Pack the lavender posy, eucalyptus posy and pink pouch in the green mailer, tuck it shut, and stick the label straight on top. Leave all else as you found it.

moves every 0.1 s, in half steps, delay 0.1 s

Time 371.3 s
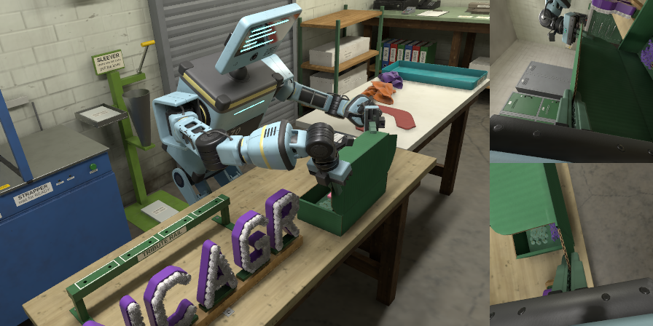C528 R555661502528591530574500432003e470625514 L598647563479496402507600494002e594670690

L502504499497500500540
L502498499513500515540
L501492502523500525528
L501488504524500529500
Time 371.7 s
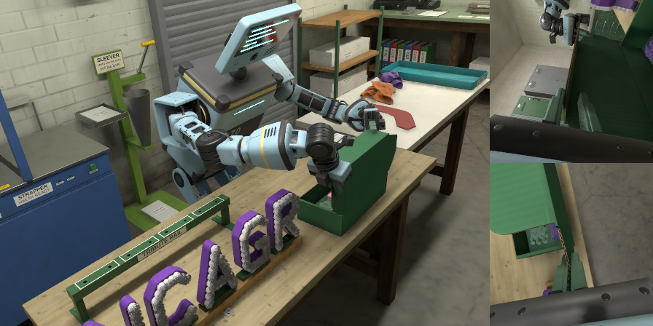C528 R556661502528591530574500432002e470625514 L599647563479494402509599492031e593672689

L502488509524500529500
L503488510526500528500
L504484515526500528500e519440513
L507480518526500528500e515446511
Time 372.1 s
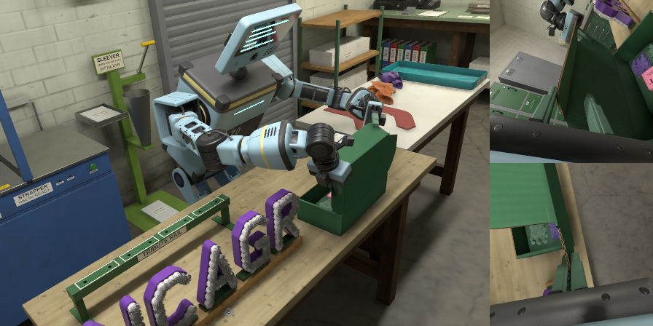C528 R555661502527591530574500432002e470625514 L599644565479509403487598511045e598659692

R500500500500500500500 L512478524526502528500e509456511
R500500500 L515478527526500528495
L516482526527498527500
L519486523529496522500
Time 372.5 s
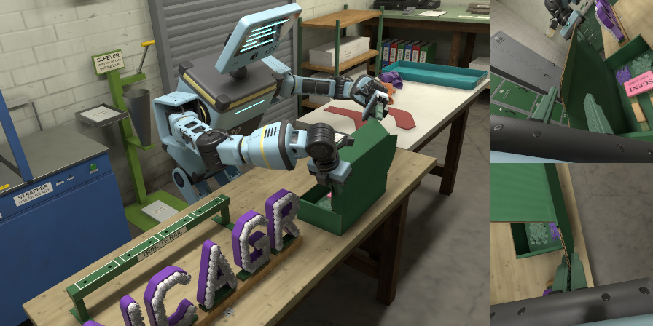C528 R555661502527591530574500432002e470625514 L602640570476523406467589530040e601648695

L524492516531494518500
L527500511533492514500
L528504508535492510500
L528504508536490509500
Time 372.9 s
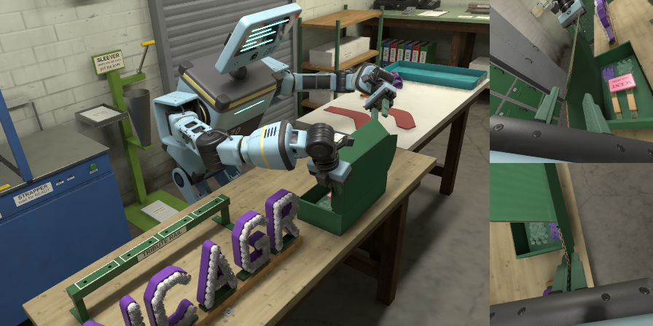C528 R555661502527591530574500432002e470625514 L607638573475541412452574548040e602640693

L528504508535490510500
L528506508535490510500
L526504509535490510500
L526504509536490509500
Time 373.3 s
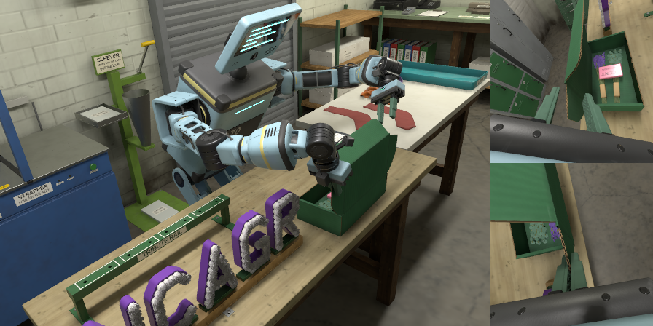C528 R555661502527591530574500432002e470625514 L613639575477561424443555561040e603632686

L528506508536490509500
L526508507535490510500
L520516502535490510500
L513528494535490510500
